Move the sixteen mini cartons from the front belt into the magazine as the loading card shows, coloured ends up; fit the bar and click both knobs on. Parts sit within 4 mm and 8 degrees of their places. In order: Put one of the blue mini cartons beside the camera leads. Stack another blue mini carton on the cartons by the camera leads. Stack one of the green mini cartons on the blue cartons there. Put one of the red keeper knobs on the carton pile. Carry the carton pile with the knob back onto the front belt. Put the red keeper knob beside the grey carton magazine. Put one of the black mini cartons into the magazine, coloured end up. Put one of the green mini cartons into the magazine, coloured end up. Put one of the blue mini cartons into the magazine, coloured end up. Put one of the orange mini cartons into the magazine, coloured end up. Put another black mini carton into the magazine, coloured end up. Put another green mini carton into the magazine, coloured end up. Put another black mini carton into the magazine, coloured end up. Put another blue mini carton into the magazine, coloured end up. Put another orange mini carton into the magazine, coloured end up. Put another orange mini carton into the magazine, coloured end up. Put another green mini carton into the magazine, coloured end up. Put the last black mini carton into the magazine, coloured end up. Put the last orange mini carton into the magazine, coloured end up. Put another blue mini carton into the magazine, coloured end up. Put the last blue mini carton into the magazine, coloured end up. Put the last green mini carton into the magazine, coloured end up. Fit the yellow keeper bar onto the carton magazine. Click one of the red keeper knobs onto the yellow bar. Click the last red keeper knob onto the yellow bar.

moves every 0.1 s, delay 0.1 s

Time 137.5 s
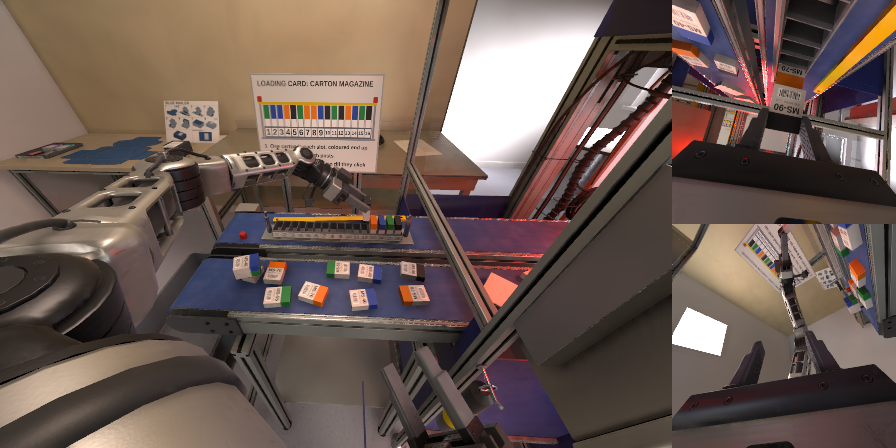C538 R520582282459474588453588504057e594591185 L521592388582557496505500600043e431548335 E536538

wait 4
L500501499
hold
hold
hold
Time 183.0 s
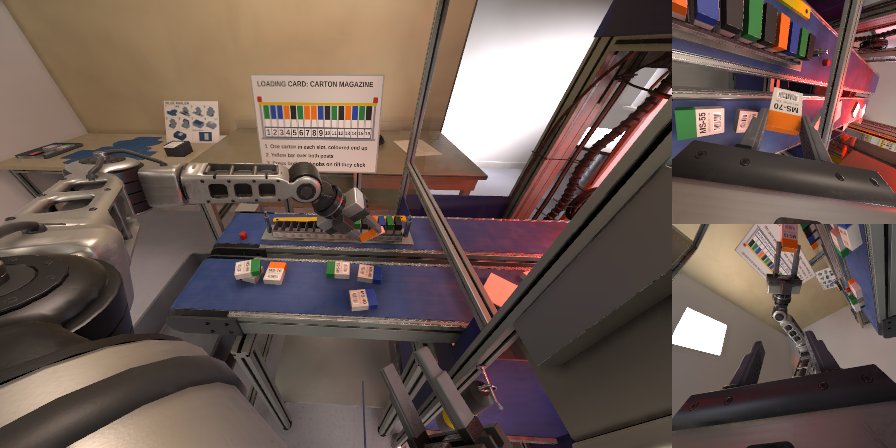C538 R520582282459474588453588504057e595590185 L518593359564574517576435496043e415545327 E536538

L467490534463461499500
L466492535462461499500
L465494536462461498500
L465495535463462497500e505497504
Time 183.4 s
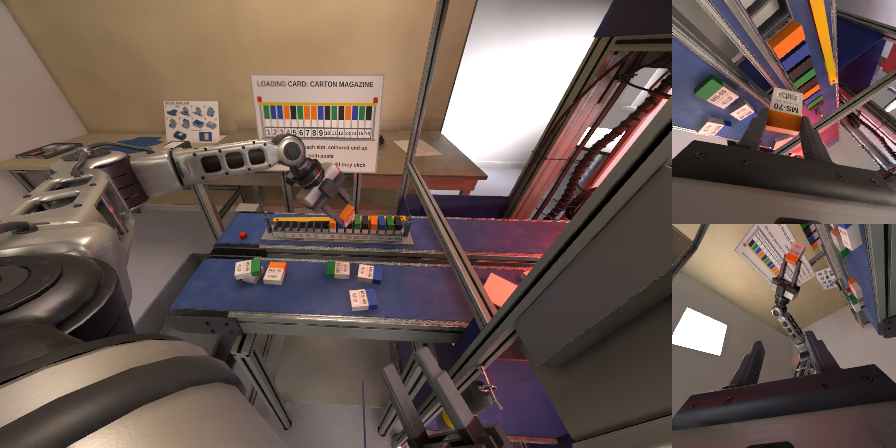C538 R520582282459474588453588504057e595590185 L504589374558581509555453569043e413543327 E536538

L466497534465464497500e507496505
L471499531468468498500
L483508520479479499500
L494515509491490499500
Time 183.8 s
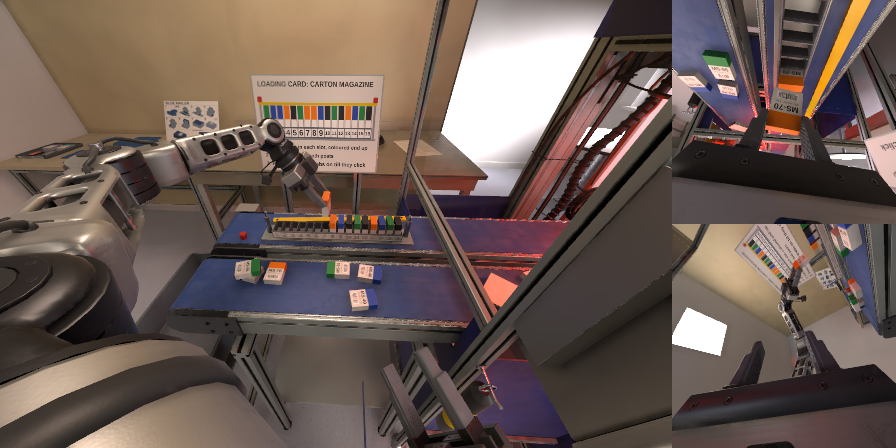C538 R520582282459474588453588504057e595590185 L491588388560580497510496599043e417542329 E536538

L499513502498497500500
L500505501
hold
hold
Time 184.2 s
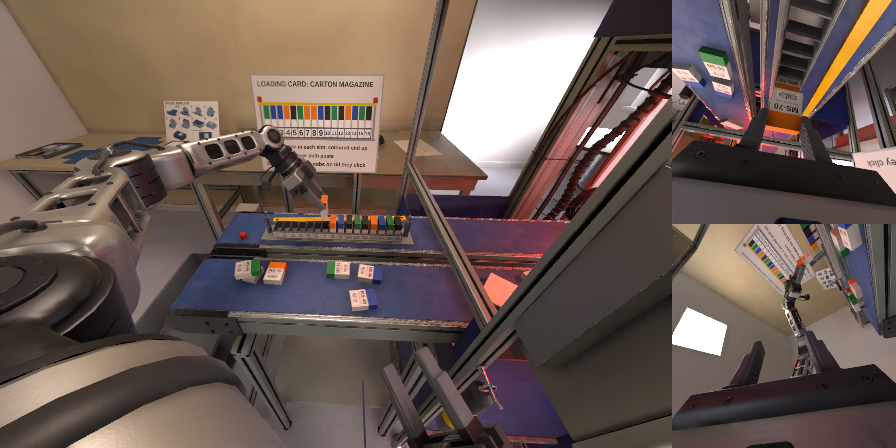C538 R520582282459474588453588504057e595590185 L490592389560580497505500600043e418544330 E536538

L500511500500500500500
L500521501
L501526501
L501524501
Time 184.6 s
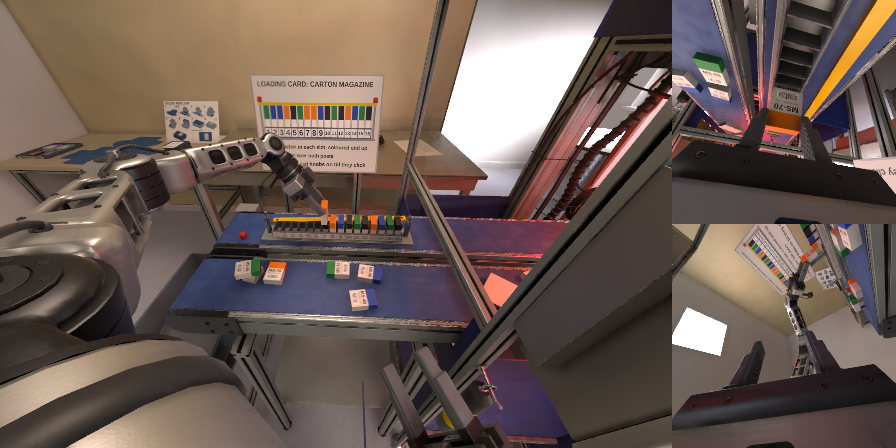C538 R520582282459474588453588504057e595590185 L490598389560580497505500600043e419545330 E536538

L500521500
L500518500
L500516500
L500513500
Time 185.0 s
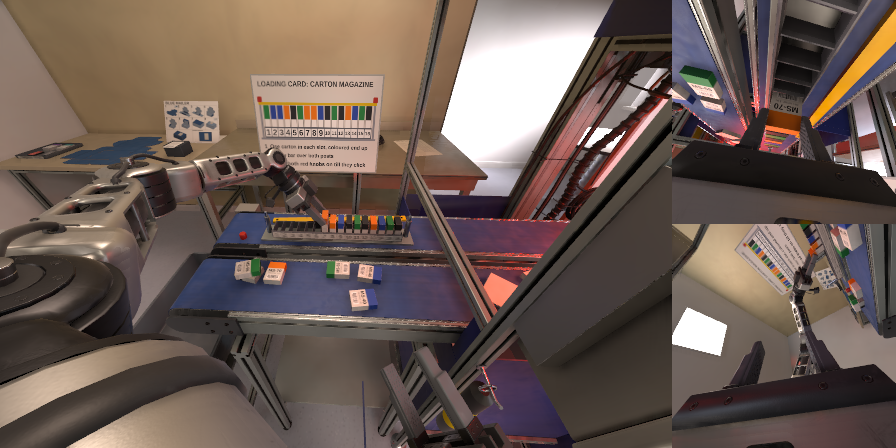C538 R520582282459474588453588504057e595590185 L490606389560580497505500600043e420548330 E536538

L500507500
L500503500
hold
hold
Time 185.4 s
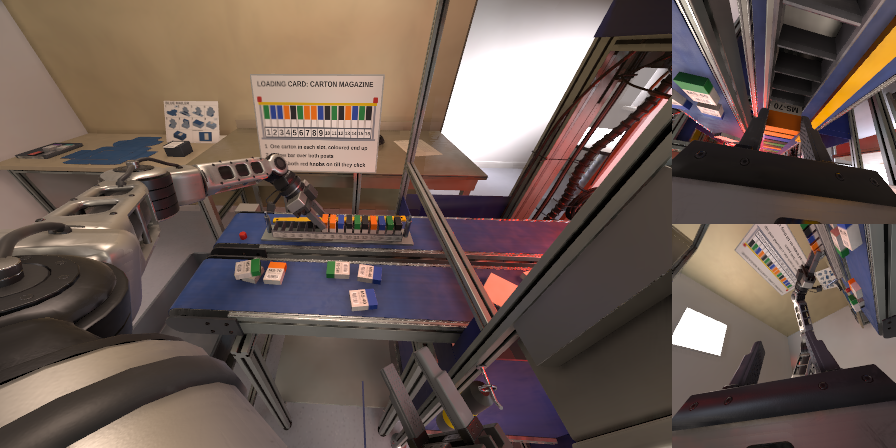C538 R520582282459474588453588504057e595590185 L490609389560580497505500600043e421550330 E536538

L500500500500500500514
L500500500500500500513
hold
hold
L499498500
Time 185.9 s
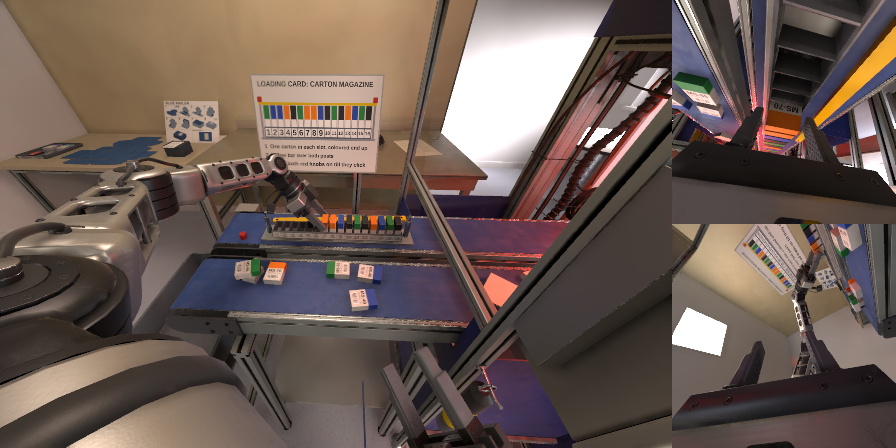C538 R520582282459474588453588504057e595590185 L490609389560580497505500600056e421550330 E536538

L496486500
L491474499500500502500
L482471491500500512500
L473476481499499524500
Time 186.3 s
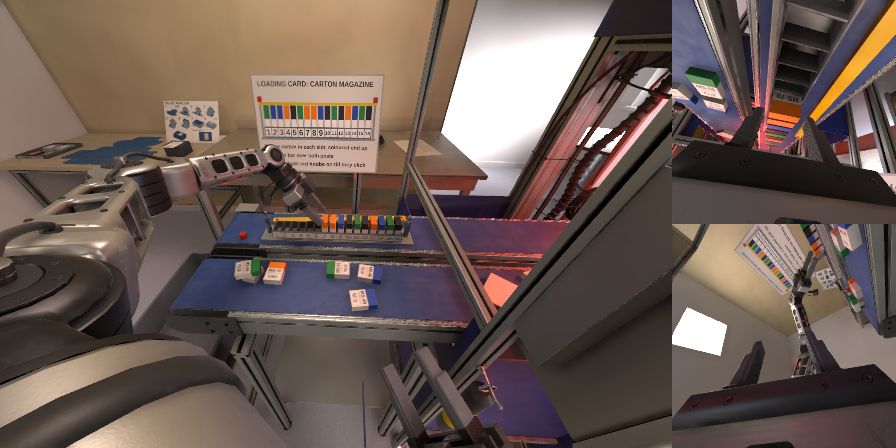C538 R520582282459474588453588504057e595590185 L487602388558582497505500600056e419548330 E536538

L465489469497496538500e493480498
L459501460497494549500e504485504
L457504456496493555500e514490509
L459502457496491554500
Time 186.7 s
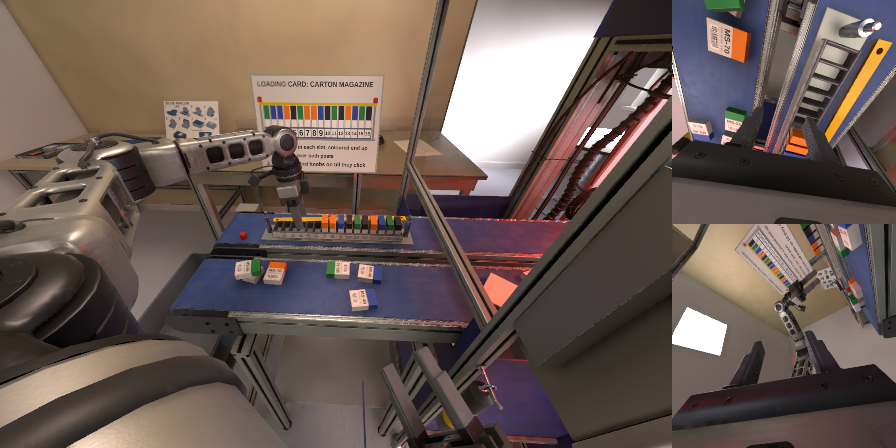C538 R520582282459474588453588504057e595590185 L472599374504600496497505600056e416540329 E536538

L468499465497492544500
L477499473497494533500
L481500476496495527500e519497509
L483500477496495526500e521490510
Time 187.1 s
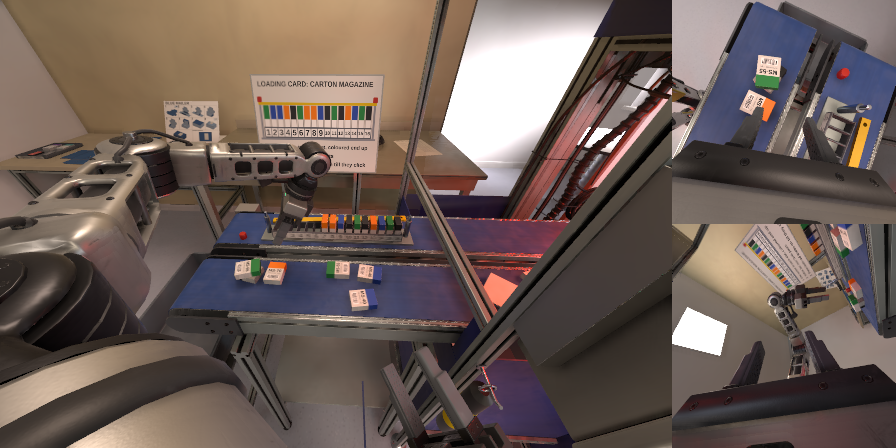C538 R520582282459474588453588504057e595590185 L460599361449585489484504599056e424540333 E536538

L482505478497494525500e521489509
L481514479498494523500e523495509
L485518485498496516500e516500506
L492515493e508503503
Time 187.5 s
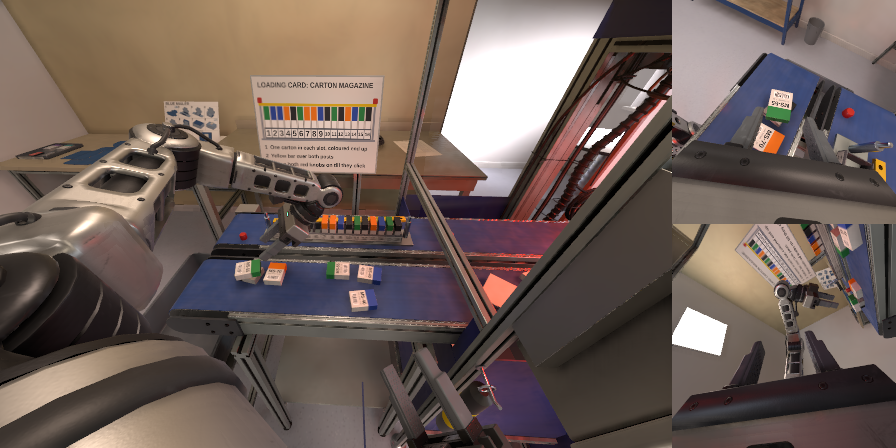C538 R520583282459474588453588504057e595590185 L452603351424562480475500597056e433537336 E536538

L497509498
hold
hold
L495510499
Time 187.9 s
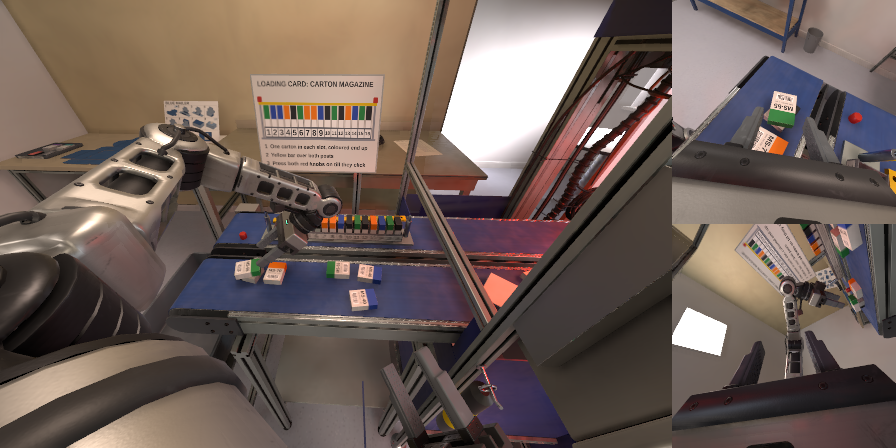C538 R520582282459474588453588504057e595590185 L451605350423560479475500597056e435537337 E536538

L490519497
L487522496
L489519497
L493512498
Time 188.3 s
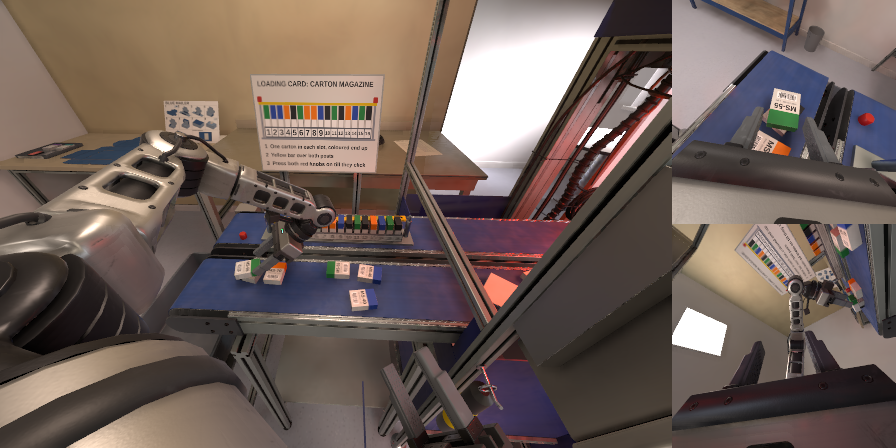C538 R520582282459474588453588504057e595590185 L447613349423560479474500597056e434540337 E536538

hold
hold
L501500500500500500484
hold
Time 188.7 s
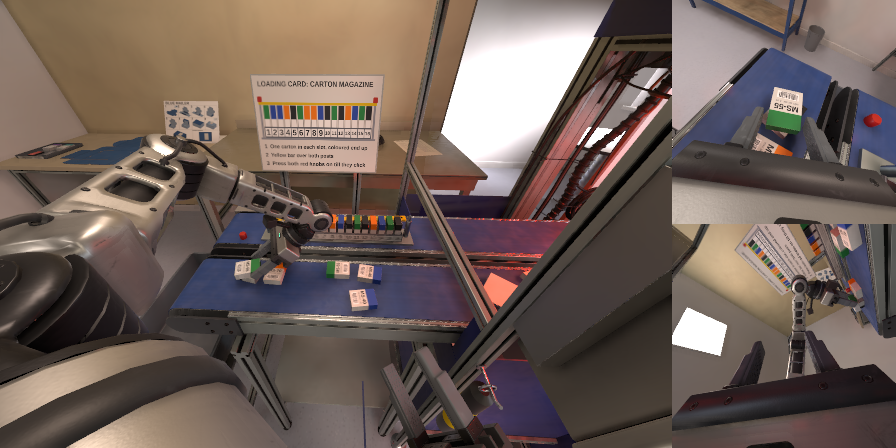C538 R520582282459474588453588504057e595590185 L446615349423560479475500597056e433541336 E536538

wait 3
L500500500500500500495
hold
hold
L500485500
L502470503500501497500
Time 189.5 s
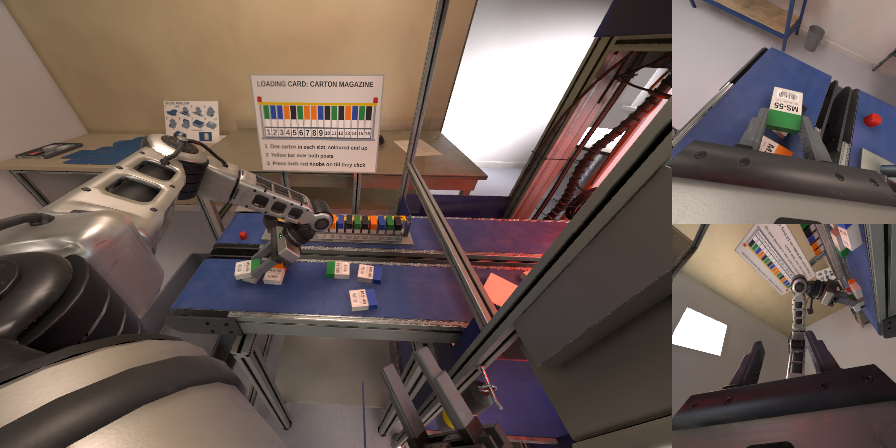C538 R520582282459474588453588504057e595590185 L446614349423560479474500597043e434541336 E536538

L513466516500503482500
L526469530500505466500
L537474541500507453500
L543478547501508446500e472491485
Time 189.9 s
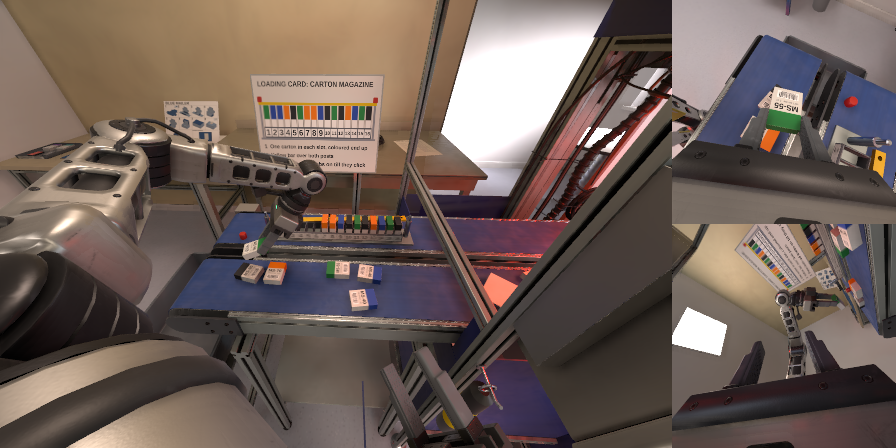C538 R520582282459474588453588504057e595590185 L453601358446583483481508598043e425535333 E536538

L547480550504508443500e477497487
L549480551506507443500e484502490
L547481549508505445500
L542484545509503450500
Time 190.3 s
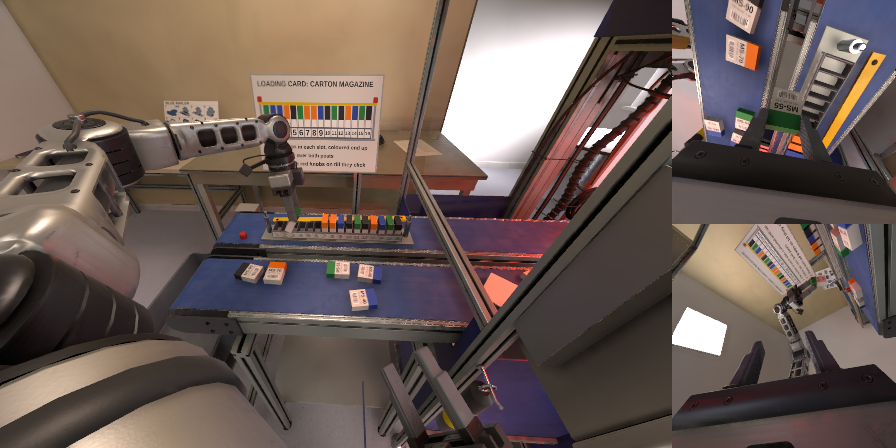C538 R520582282459474588453588504057e595590185 L473591378523597490501510599043e416533328 E536538

L529497530507501466500
L516510515504500484500
L508511504
L503505500500499499500
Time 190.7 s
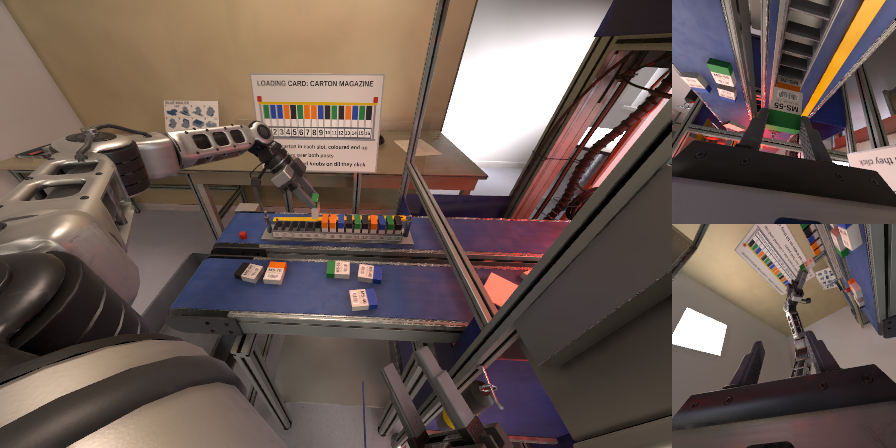C538 R520582282459474588453588504057e595590185 L484591389560580497506500600043e416537328 E536538

L500502499
L499501500500500500500
hold
hold
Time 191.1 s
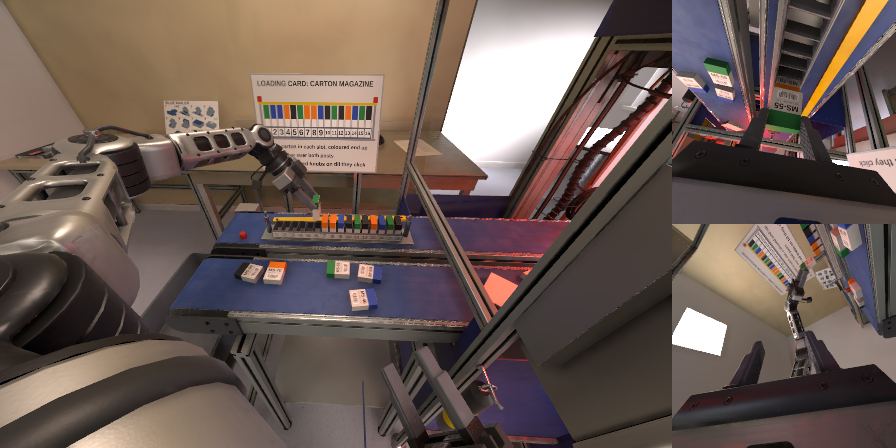C538 R520582282459474588453588504057e595590185 L484591389560580497505500600043e416538328 E536538

L500511500
L500522500
L500526500
L500524500
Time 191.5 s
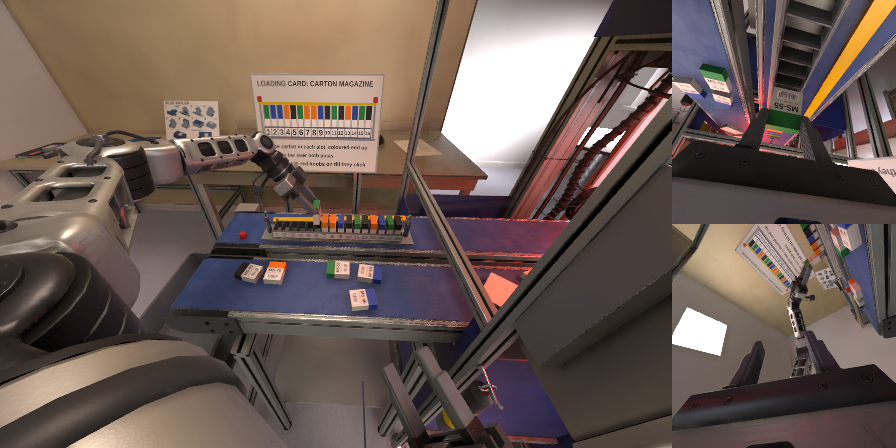C538 R520582282459474588453588504057e595590185 L484597389560580497505500600043e417539329 E536538

L500520500
L500517500
L500516500
L500514500
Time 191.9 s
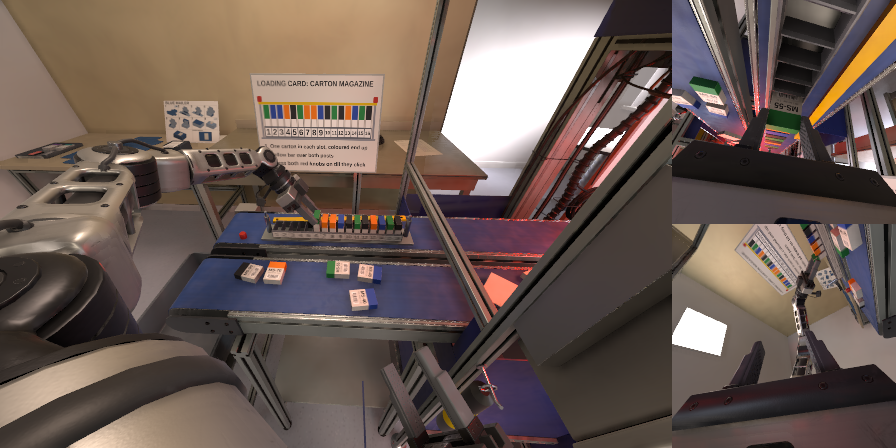C538 R520582282459474588453588504057e595590185 L484606389560580497505500600043e418542330 E536538

L500508500
hold
hold
hold
L500501500500500500515
